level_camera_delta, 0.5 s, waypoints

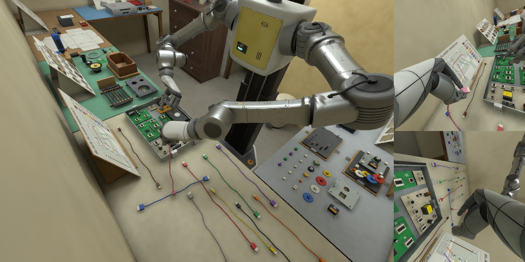R -102 563 631, -39 75 -54, 81 0 -58, 18, tips 15 27 134, 17 75 135, 7 47 80, -11 43 71. L -58 521 417, -18 96 21, 98 20 -9, 3, tips 16 -36 135, 17 -61 135, 7 -48 68, -11 -47 60. Base. Camera 760, 5 74 67, 100 -7 0

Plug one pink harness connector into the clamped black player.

R500500500500500500501t500500500i500500500m500500500r500499500 L501463529471534507497t502476491i504521490m500499498r500500499 B500500500
